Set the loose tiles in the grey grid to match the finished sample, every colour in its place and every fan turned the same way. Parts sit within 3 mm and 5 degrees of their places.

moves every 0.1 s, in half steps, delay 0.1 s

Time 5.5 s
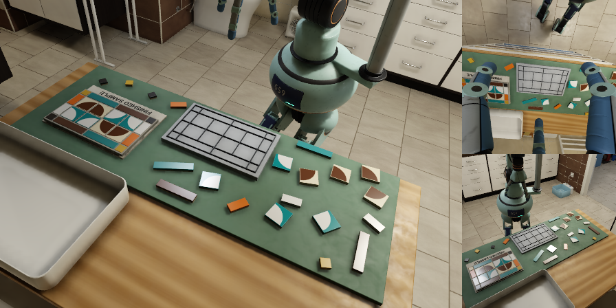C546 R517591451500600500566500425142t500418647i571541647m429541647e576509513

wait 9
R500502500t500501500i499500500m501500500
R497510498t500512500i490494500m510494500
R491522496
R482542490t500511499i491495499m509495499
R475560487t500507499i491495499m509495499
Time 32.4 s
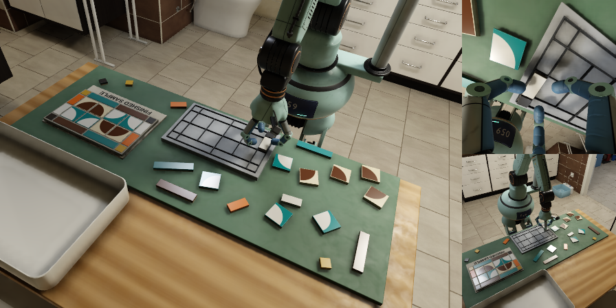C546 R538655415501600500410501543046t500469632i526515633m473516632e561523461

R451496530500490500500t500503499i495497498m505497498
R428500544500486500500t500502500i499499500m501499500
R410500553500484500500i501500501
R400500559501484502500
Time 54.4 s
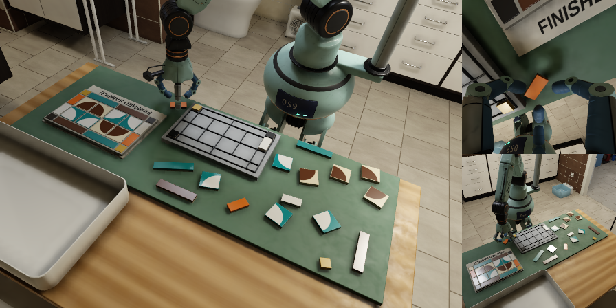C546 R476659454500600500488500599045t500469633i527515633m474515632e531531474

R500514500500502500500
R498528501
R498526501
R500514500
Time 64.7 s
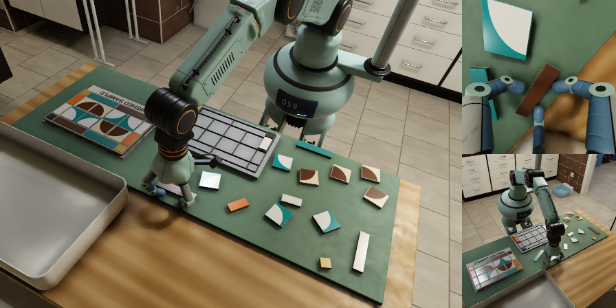C546 R484664370500600500459500409045t500469632i527515632m474515633e532567435

R500500500t500503500i496498500m504497500
R500498500
Ri496498500m504497500
R500498500t500505500i496498500m504498500
Ri496498500m504498500
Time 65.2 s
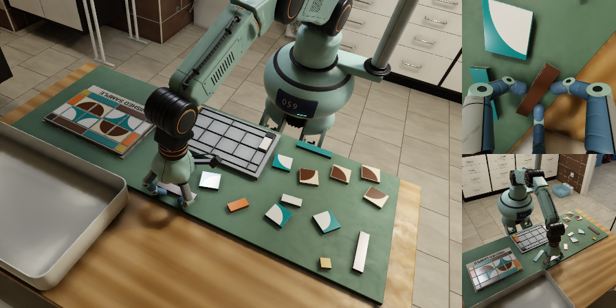C546 R484663371500600500459500409037t500472632i523513632m478513633e532567435

Rt500504500i496498500m504498500
Rt500498500i496498500m504497500
Ri496497500m504497500
Ri501500500m505497499
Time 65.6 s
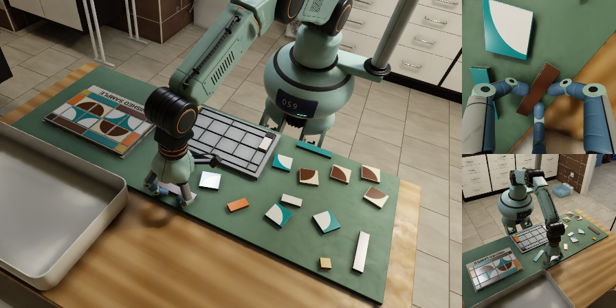C546 R484663371500600500459500409030t500475632i519512633m481511633e532567435

Rt500502500i499499500m501499499
Rt500505499i496498498m504498497
Rt500507497i492496495m506496495
Rt500507497i492495495m508495495
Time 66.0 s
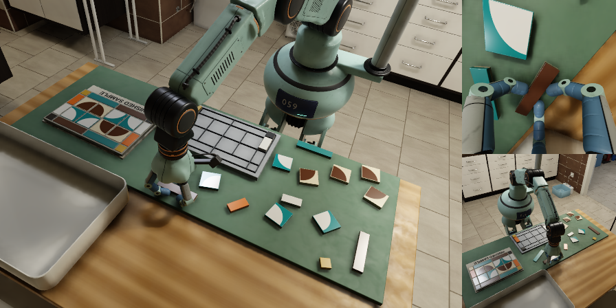C546 R484663371500600500459500409026t500475632i517510632m484510632e532567435

Rt500508497m507494496
Ri496495498
Ri498495498m503494497
hold
R500500500
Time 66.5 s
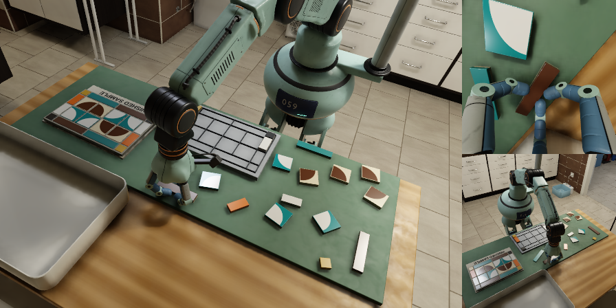C546 R484663370500600500459500409021t500476633i512510630m488510631e532567435

R500496500
R500490500
R500480500t500508496i499494498m502493497
R499474503
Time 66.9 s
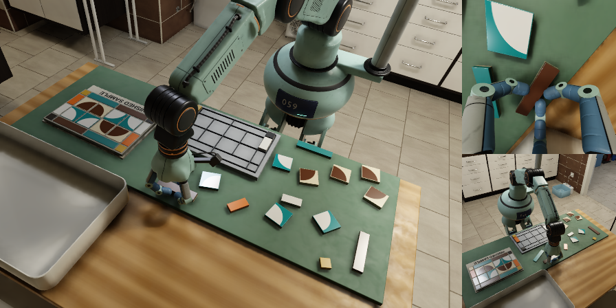C546 R484662370500600500459500409021t500476633i512510630m488510631e532567435

R503466512
R505462527502500499500
R509466553502500496500
R515478578504500495500
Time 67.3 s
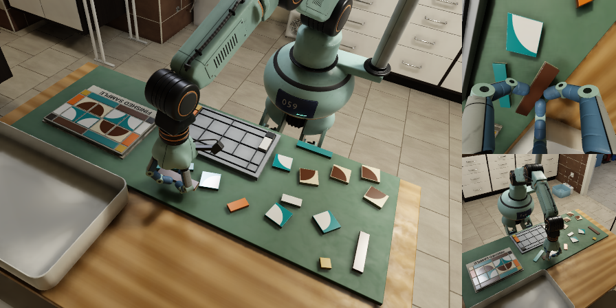C546 R485654377501600501459501409021t500476633i513510631m488510631e534557440

R518488597504502495500
R518496606506502494500t500508495i500494499m501492497
R517500600506500494500
R516502587506500494500
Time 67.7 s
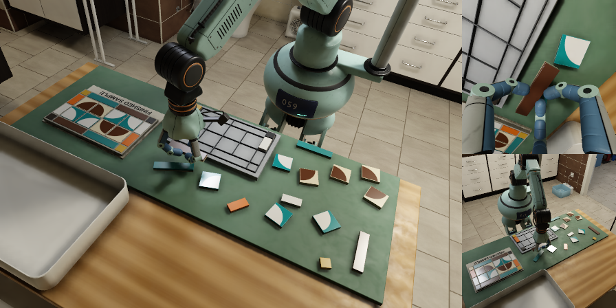C546 R489652398505600503458505409021t500476632i513509631m488509631e537543450

R513510563t500508497i496495496m505495496
R508516540
R502512518502500499500
R500504504
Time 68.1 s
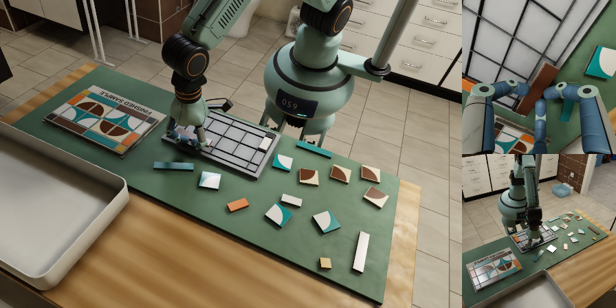C546 R491655408506600505458507409020t500476632i512510630m490510631e537539453

R500500500502500499500
Ri497495497m502494497
hold
R500502500
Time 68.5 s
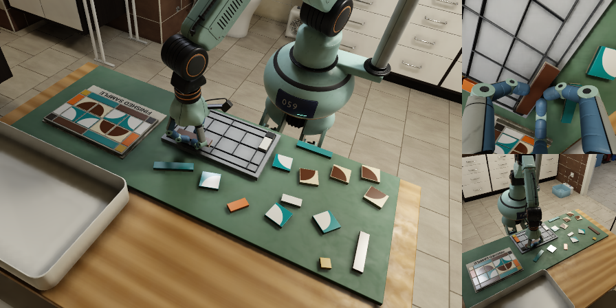C546 R491655408507600506458508410019t500476633i511510630m490510630e537540453

R504510500499500503500
R508518502499498503500
R506516501499498503500
R502512499
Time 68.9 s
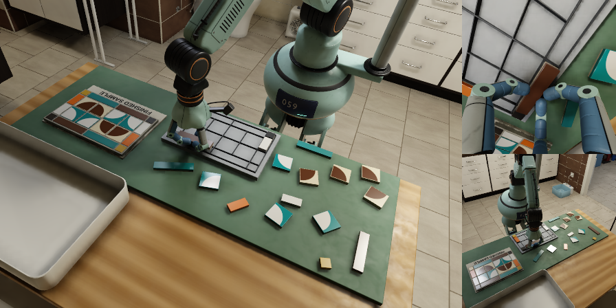C546 R492658409505600505459507409019t500476633i511510630m490510630e537540453

R497506499
R494502499
R494500499
R494500499
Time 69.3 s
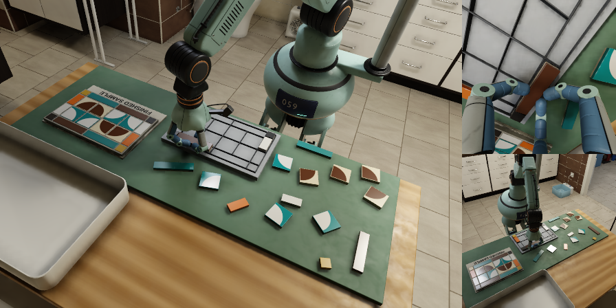C546 R491659408505600505459507409019t500476633i511510630m490510630e537541452

R497502499495500508500
R498504501491500512500
R498502501494500509500
hold
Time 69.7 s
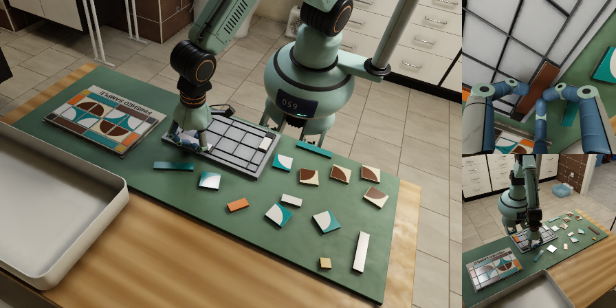C546 R491659408500600502458501409019t500476633i511510630m491510630e538539453

hold
R499500498
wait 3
Rt500507497i499496499m501496498
Rt500503498i500498499m501498499
R497500499t500499500i501500500m499500500
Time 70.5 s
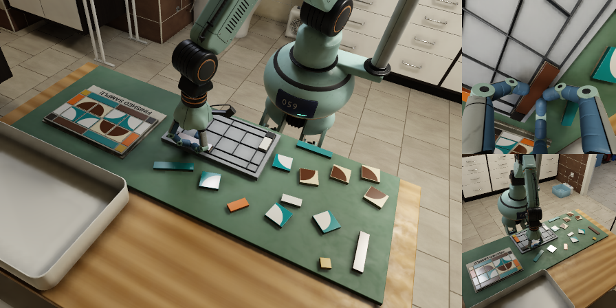C546 R491659408499600501458501409019t500476633i511510630m491509630e538539453

Rt500497500i503501500m497501500
Rt500495500i504503500m495503500
Rt500490501i512506501m486507501
R500502500t500491501i512505502m486506502
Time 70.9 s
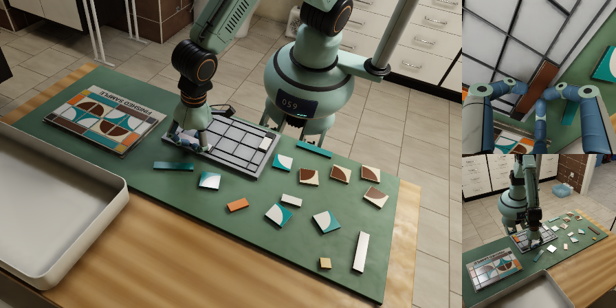C546 R491659408499600501458501409024t500472633i513510630m489510630e538539453

Rt500493501i511503502m489504502
Rt500496502m494501502
Rm497500501
hold
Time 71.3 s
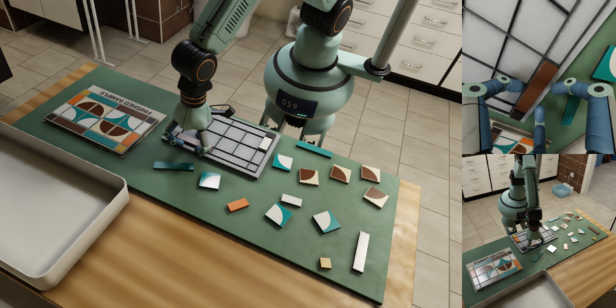C546 R491659408499600501458501409046t500465633i525515632m475516632e538539453

R500500500t500499502
R500498500i501500501
R500490500
R501480502t500500501
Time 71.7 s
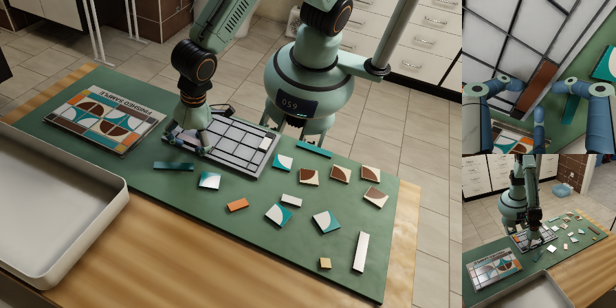C546 R491658408499600502458501409049t500464635i526515633m474516633e538538454

R500482500t500504498
Rt500505498
Rt500504498
hold
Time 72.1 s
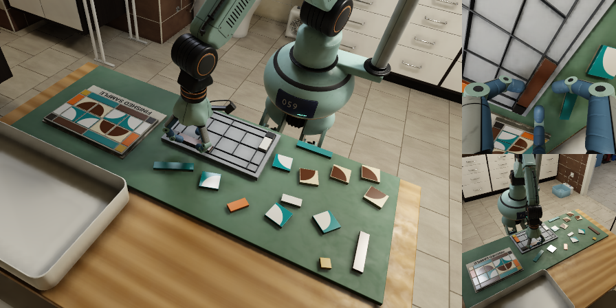C546 R491656408499600501458501409046t500468633i527515633m474516633e539537454

R501500502
R511496503
R527492502
R555492501
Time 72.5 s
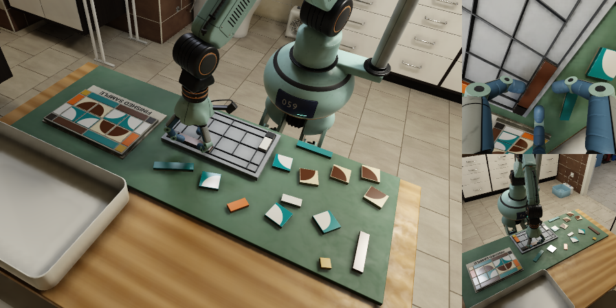C546 R493655408499600501458501409046t500469633i527515633m474516633e541536455

R582496504
R607500507500498500500
R619500507
R625500508499500498500
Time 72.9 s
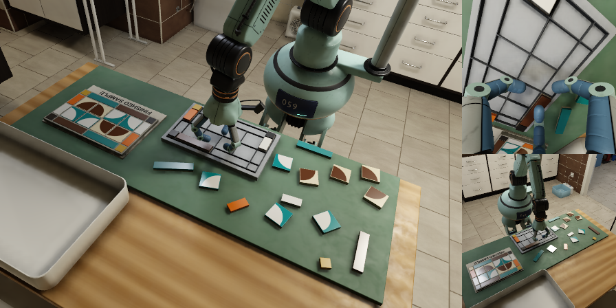C546 R515654410498600501459500409046t500469633i527515633m474516633e552528457

R629500508
R626500507
R626500507501498497500
R626500507
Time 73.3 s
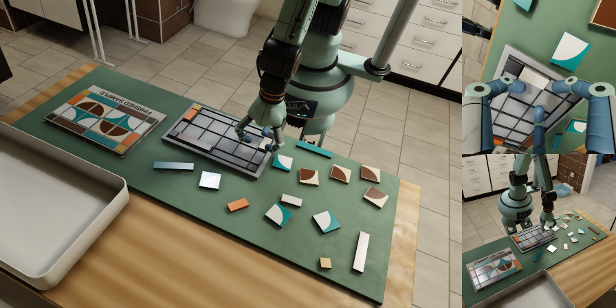C546 R539654411498600501459500409046t500469633i527515633m474516633e561524460

R628500506
R619502507498500497500
R605506506
R578516504
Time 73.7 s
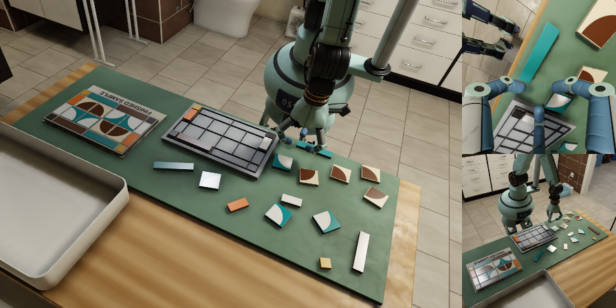C546 R565655413499600500460499408046t500469633i527515633m474516633e571520462

R548526501501498497500
R523522500
hold
hold
